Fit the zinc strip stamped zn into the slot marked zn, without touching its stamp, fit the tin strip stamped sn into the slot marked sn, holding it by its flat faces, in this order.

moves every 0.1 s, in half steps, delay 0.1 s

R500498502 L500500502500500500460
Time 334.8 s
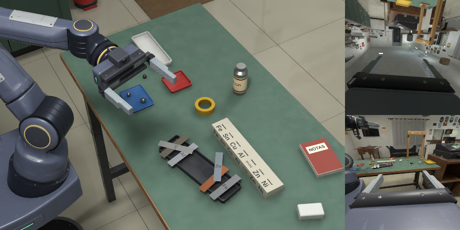C547 R391747366594507534534493406110e303685387 L482700448568507427573497568110e366687507

L512518511506506501460
L533544527517516506460
L549568539525522509500
L552578544527524510500e600456499
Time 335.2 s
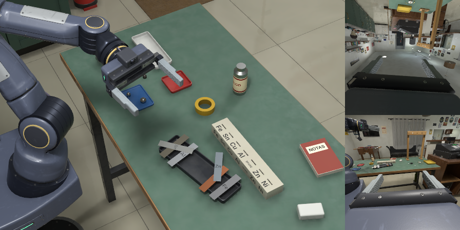C547 R391747366594507534534493406110e303685388 L486706452562515423578494562110e371684508

L552582544527524508500e609458494
R500500500 L552584546525522507460e615464489
L550586543523520507460e618472484
L550588543523520507460
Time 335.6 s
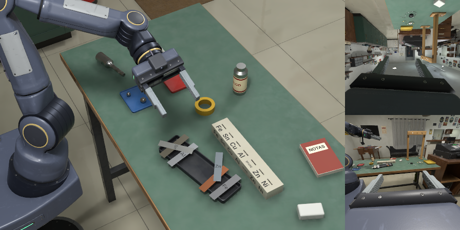C547 R391747366594507534534493406110e303685387 L498726462545535418589488544070e400674507

L548588543525520507460
L546588542523520507469
L544590542523520507500
L541588539523518507500
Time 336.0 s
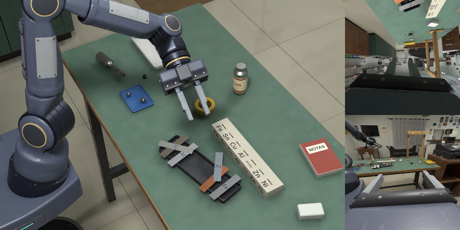C547 R391747366594507534534493406110e303685387 L508745471530551419595487527029e428673498

L539590537523518507500
L539594539523520507500
L535594536523520507500
L533596536523520507500
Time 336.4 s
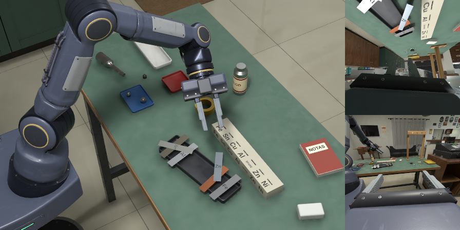C547 R392747366594507534534493406110e303685387 L516765479515565426599489510029e454682488

L528596532523520507500
L523590527523520507500
L517580524521518506500
L512568519518516504500
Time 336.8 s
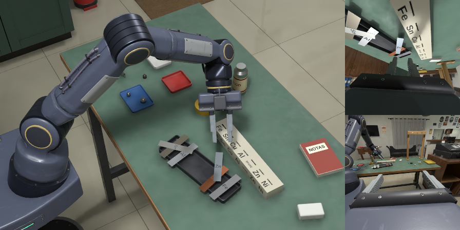C547 R392747366594507534534493406110e303685387 L522785485500577436600494494029e470695484

L506546511514512503500
L501518506
L500502502
hold
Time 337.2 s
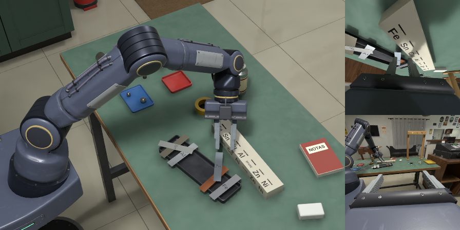C547 R392747366594507534534493406110e303685387 L523791486496581441599497488029e474699483

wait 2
L498496502
L495496503
L496496501
hold
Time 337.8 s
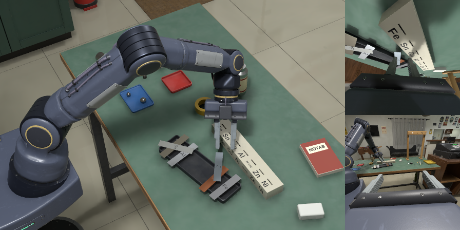C547 R392747366594507534534493406110e303685387 L523791486496581441599496488029e474698483

hold
L496500501
L485504495
L476512489498502500500
L478520489
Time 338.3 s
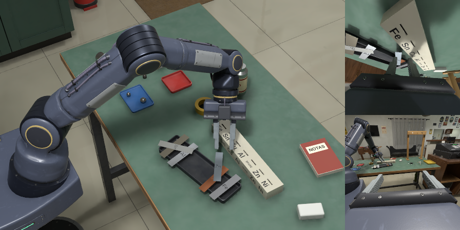C547 R392747366594507534534493406110e303685387 L522791486496581441599496489029e473698483

L487524495
L494522499
L496516499
L498508502
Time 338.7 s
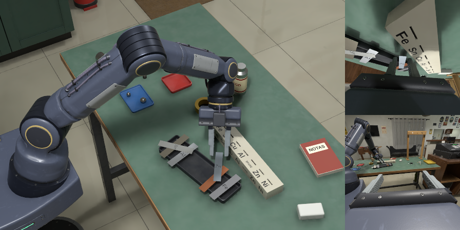C547 R392747366594507534534493406110e303685387 L519796484495580440599496488029e474699483

hold
hold
L498498500500500500471
hold
hold
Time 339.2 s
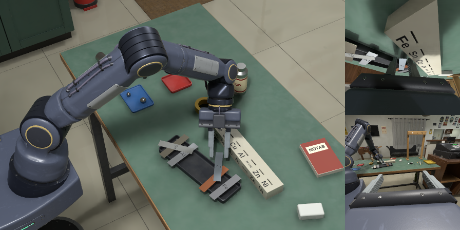C547 R392747366594507534534493406110e303685387 L519797484495580440599496488029e475699483

hold
hold
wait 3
L500474500502502498500
L502452498507502495500
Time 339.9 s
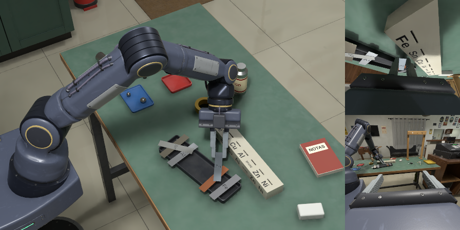C547 R392747366594507534534493406110e303685387 L519797484495580440599496488019e475699483

L507444497517508489500
L511454494524514485500
L517456489529516479500
L517460489529514479500
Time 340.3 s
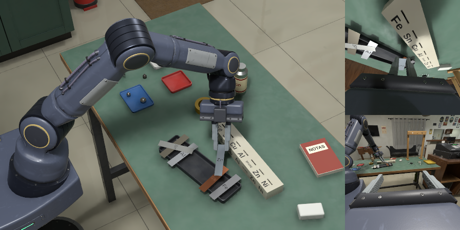C547 R391747366594507534534493406110e303685387 L521786483499588452597490479019e464689480

L517462489531516480500
L519466490531516480500
L519466486531516478500e458474485
L519468486529516479500
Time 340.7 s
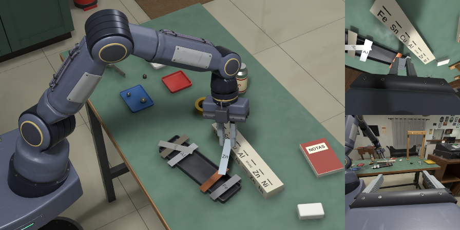C547 R392747366594507534534493406110e303685387 L526779480509596473592482465019e455682477

L519470486529516479500
L519472488529514479500
L519476486531514480500
L522476484531516480500
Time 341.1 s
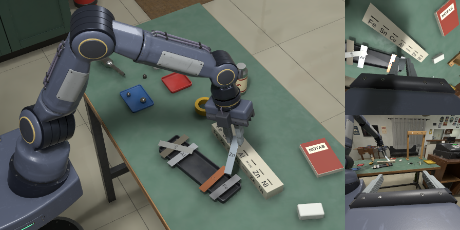C547 R391747366594507534534493406110e303685388 L530773477521597492584478451019e448679475

L522480484531516480500
L519480486529516478500
L519482486531516478500
L519486488531516480500e485502446
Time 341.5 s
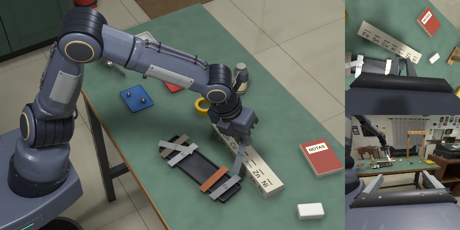C547 R391747366594507534534493406110e303685388 L535769474536593510574479436019e444677470

L521488486531516480500
L521490488529516479500
L520492490529516478500
L519494490531516480500
